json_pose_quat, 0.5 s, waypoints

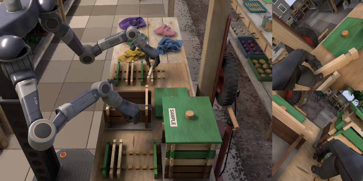R 510 -176 146, 3 0 -100, 100 2 3, 15, tips 15 32 125, 23 62 125, 6 62 126, -10 41 65, -21 39 60. L 607 287 143, 3 0 -100, -98 19 -3, 8, tips 15 -36 124, 24 -59 126, 7 -59 125, -10 -40 59, -21 -39 54. Base. Camera 597 -1029 1025, -5 77 -63, 100 4 -3
{"right": {"position": [0.510, -0.176, 0.146], "rotation": [0.010, 0.699, 0.715, 0.009], "gripper": 0.015, "thumb": [0.015, 0.032, 0.125], "index": [0.023, 0.062, 0.125], "middle": [0.006, 0.062, 0.126], "ring": [-0.010, 0.041, 0.065], "little": [-0.021, 0.039, 0.060]}, "left": {"position": [0.607, 0.287, 0.143], "rotation": [0.013, -0.637, 0.771, -0.008], "gripper": 0.008, "thumb": [0.015, -0.036, 0.124], "index": [0.024, -0.059, 0.126], "middle": [0.007, -0.059, 0.125], "ring": [-0.010, -0.040, 0.059], "little": [-0.021, -0.039, 0.054]}, "base": [0.000, 0.000, 0.000]}

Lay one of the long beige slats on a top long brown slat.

{"right": {"position": [0.581, -0.262, 0.105], "rotation": [0.018, 0.700, 0.714, 0.017], "thumb": [0.015, 0.031, 0.125], "index": [0.023, 0.061, 0.125], "ring": [-0.010, 0.040, 0.066], "little": [-0.021, 0.039, 0.059]}, "left": {"position": [0.576, 0.193, 0.184], "rotation": [0.008, -0.483, 0.875, -0.008], "gripper": 0.000, "thumb": [0.016, -0.046, 0.121], "index": [0.023, -0.054, 0.124], "middle": [0.006, -0.055, 0.123], "ring": [-0.010, -0.041, 0.057], "little": [-0.021, -0.041, 0.052]}}
